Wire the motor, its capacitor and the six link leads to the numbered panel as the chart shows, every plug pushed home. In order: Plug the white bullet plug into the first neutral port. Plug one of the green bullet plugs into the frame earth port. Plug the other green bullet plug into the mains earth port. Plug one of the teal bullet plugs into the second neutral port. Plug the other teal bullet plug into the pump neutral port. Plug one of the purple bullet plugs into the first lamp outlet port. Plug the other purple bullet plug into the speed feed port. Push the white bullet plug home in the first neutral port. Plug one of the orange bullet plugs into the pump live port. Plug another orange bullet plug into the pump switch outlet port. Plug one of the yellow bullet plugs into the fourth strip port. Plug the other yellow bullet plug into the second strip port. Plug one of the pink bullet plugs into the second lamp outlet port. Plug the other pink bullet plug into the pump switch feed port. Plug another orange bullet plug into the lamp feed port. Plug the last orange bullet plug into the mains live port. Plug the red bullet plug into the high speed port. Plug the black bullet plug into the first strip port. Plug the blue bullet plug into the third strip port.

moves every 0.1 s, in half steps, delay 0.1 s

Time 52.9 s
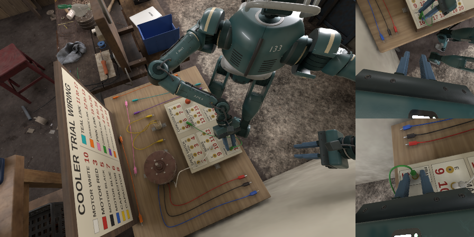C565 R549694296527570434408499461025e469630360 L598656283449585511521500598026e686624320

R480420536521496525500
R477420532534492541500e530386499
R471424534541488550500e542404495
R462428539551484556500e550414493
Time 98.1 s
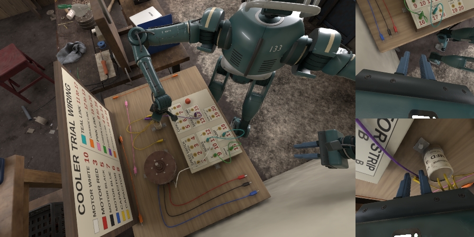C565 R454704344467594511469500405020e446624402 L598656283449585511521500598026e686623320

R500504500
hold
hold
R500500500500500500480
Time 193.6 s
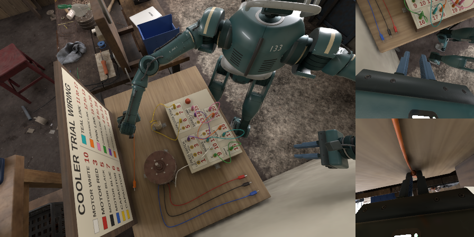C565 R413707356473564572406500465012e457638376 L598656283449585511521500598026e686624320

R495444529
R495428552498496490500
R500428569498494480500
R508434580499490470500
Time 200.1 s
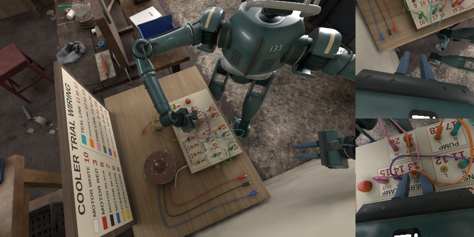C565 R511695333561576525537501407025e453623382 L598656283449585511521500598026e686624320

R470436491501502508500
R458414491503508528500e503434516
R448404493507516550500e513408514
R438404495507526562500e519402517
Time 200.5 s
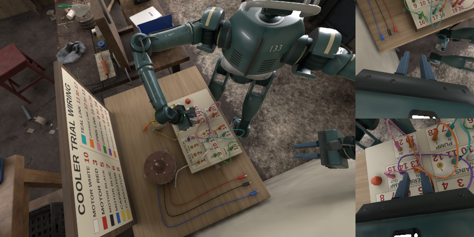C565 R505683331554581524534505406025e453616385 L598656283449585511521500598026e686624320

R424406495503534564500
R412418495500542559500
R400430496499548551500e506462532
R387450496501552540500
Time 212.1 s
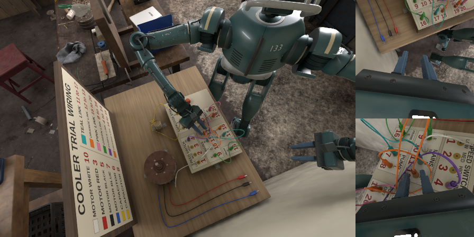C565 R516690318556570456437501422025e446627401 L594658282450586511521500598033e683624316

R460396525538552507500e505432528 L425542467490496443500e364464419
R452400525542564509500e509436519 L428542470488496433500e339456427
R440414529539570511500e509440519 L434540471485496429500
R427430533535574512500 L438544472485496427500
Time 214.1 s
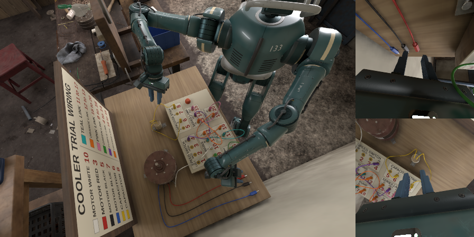C565 R463656341487595471408499539025e447614427 L559701264564576492513500599033e584637308

L514530498
L510524498
L506516499
L502508500
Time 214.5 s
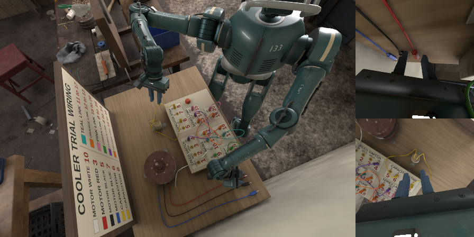C565 R463656341487595471408499539025e447614427 L562707264564576493512499599033e586641307

hold
hold
L502504500500500500468
hold
hold
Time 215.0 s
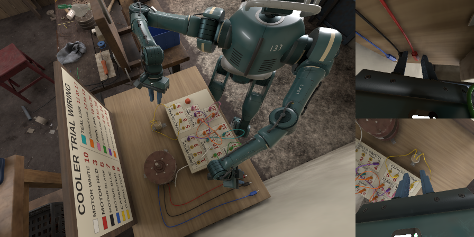C565 R463656341487595471408499539025e447614427 L562707264564576493512499599031e585641307

L502504498
hold
hold
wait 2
L498468500e510470490
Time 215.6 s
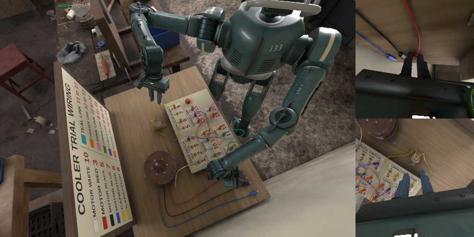C565 R463656341487595471408499539025e447614427 L562707264564576493511499599013e586641307

L492432503501502504500e522442478
R500498500 L483404509505502515500e537422469
L477398516511502528500e551420469
Re500496500 L467392520517502538500e557424476
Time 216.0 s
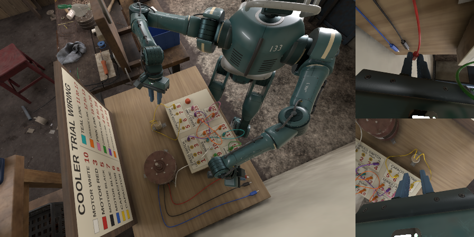C565 R463656341487595471408499539025e447614427 L560695265560580493513499599013e590631303

L458392526521504547500e559430479
L447396534522504555500
L438406539521506559500
L426416544521508561500
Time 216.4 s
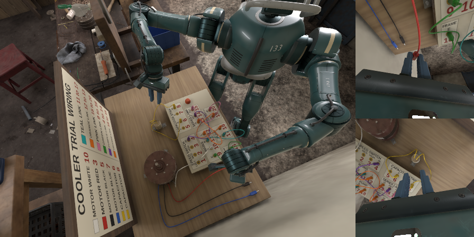C565 R463656341487595471408499539025e447614427 L551672270529596503517492598013e603616299

L416428552522508565500
L405450558520508568500e532516488
L397476563520506568500e530534488
L397508563518506566500e524554488
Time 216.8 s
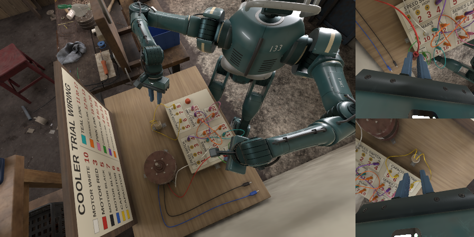C565 R463656341487595471408499539025e447614427 L533656281483597516528489595013e612615296

L403536558515506560500
L414564552514504554500
L429584545511502549500
L447594534507502537500
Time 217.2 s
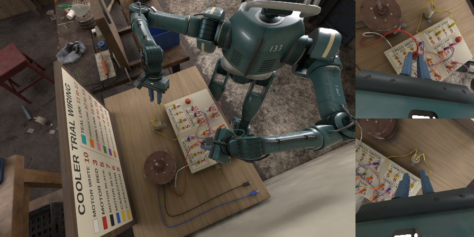C565 R463656341487595471408499539025e447614427 L512662293444578527536493593013e615629295

L461596523504502524500
L476592514502500512500e492558514
L489576508
L497546505
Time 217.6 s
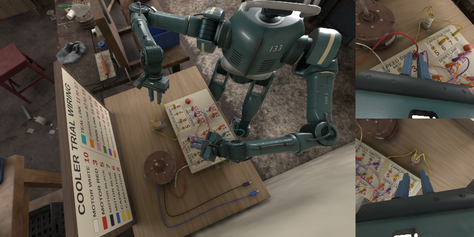C565 R463656341487595471408499539025e447614427 L503682298430565530538498593013e615647297

hold
hold
L500500500
L500502500
L502510498500502500500
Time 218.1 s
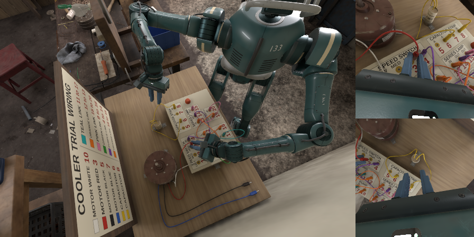C565 R463656341487595471408499539025e447613427 L503688299430565530537498593013e615650298

L503516495
L501516496
L502512498498500500500
L500508500
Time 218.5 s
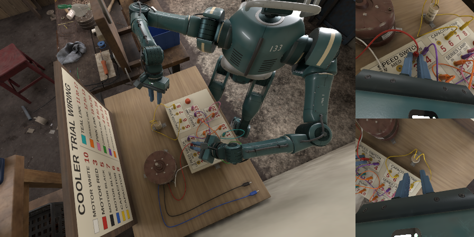C565 R463656341487595471408499539025e447613427 L503690298430565531538498592013e614651298

L500508500
L500506500
hold
L500504500
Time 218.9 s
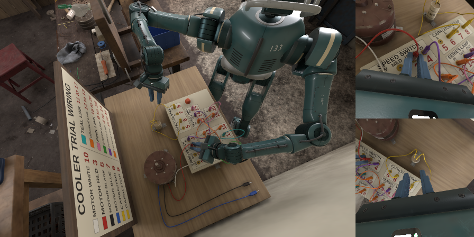C565 R463656341487595471408499539025e447613427 L503692298430565530538499592013e615652299

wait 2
L500510500
L500518500
L500524500
L500524500
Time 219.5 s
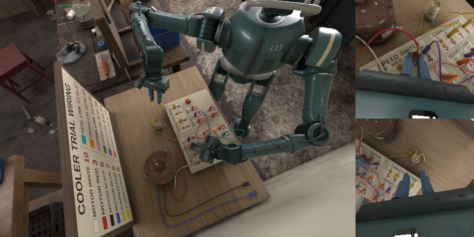C565 R463656341487595471408499539025e447613427 L503693298430564530538499592013e614653299

L500526500
L500528500
hold
L500518500
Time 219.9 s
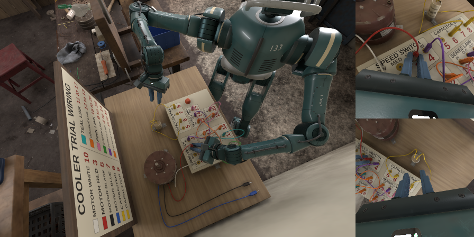C565 R463656341487595470408499539025e447613427 L503694298429564530539499592013e615654299

L500510500
L500502500
hold
hold
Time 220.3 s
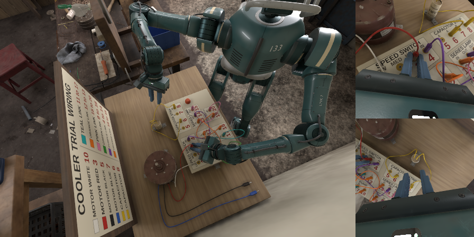C565 R463656341487595471408499539025e447614427 L503694298430564530538499592013e615654299

hold
hold
L500502500500500500513
hold
hold
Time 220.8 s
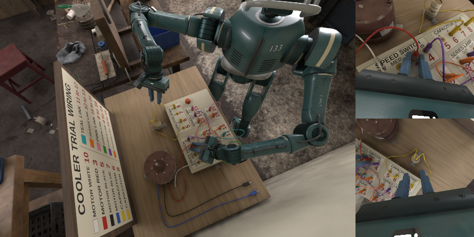C565 R463656341487595471408499539025e447613427 L503695298430564530538499592022e614654299

L500498500
L502494500
L517468493500500498500
L534438484499500494500e527454481
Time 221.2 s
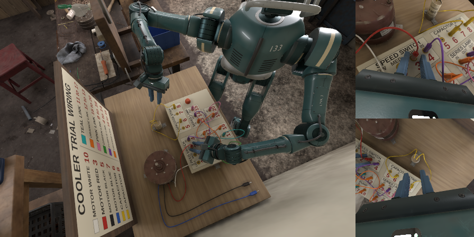C565 R463656341487595471408499539025e447613427 L504693298430565530538499592026e615654299

L541416479492500479500
L542408476487500464500
L549408469481500449500
L560416459477498437500
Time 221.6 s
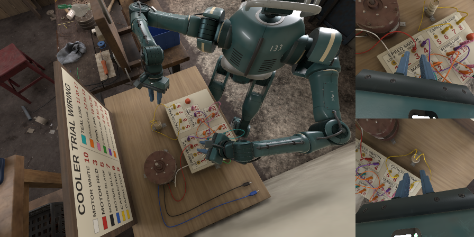C565 R463656341487595471408499539025e447613427 L513675293443579525538497593026e618639295

L572436447473498430500e448390515
L582462437473498428500e441412523
L585488432473500428500e440440527
L584512434471500428500
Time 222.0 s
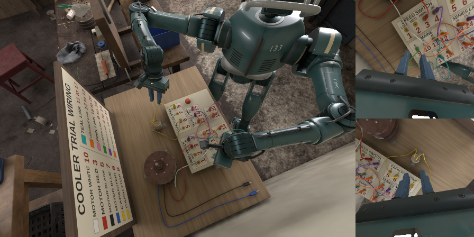C565 R463656341487595471408499539025e447614427 L529664281490599508535496594026e608617297

L585532432469498426500
L582546435471498430500
L578562437472498432500
L571574443475500437500
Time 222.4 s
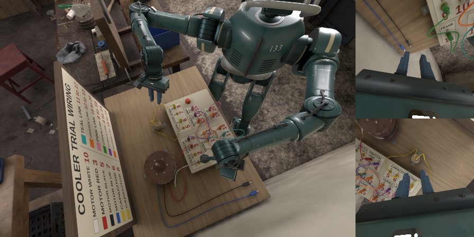C565 R463656341487595471408499539025e447613427 L547671267541591489532497595026e595615302

L559584453479500453500
L544588464486500468500
L528584477493502483500e474560515
L514572489497502494500
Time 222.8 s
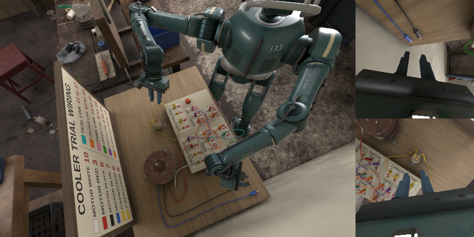C565 R463656341487595471408499539025e447613427 L559689258567572479531499595026e586629306

L505544495
L502516498
hold
hold
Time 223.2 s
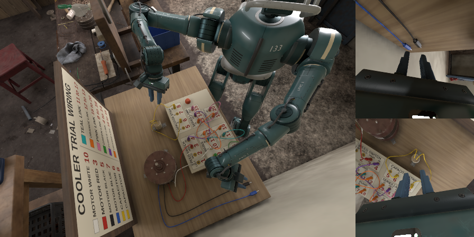C565 R463656341487595471408499539025e447614427 L561696257567571478532499595026e584635307

L514526498500498500510
L526550495500496498500
L526550495
L515534495
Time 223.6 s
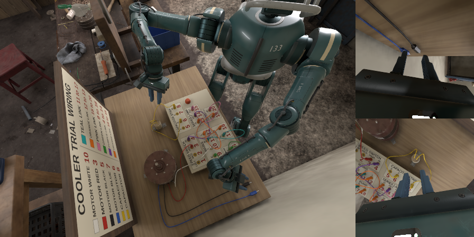C565 R463656341487595471408499539025e447614427 L564703257568570479530499595036e585638307

L509522496
L506516499
L504508499
hold
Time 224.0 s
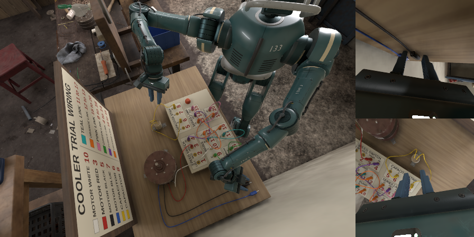C565 R463656341487595471408499539025e447614427 L566707256568570479530500595035e586641307

hold
L502504500500500500465
hold
hold
hold
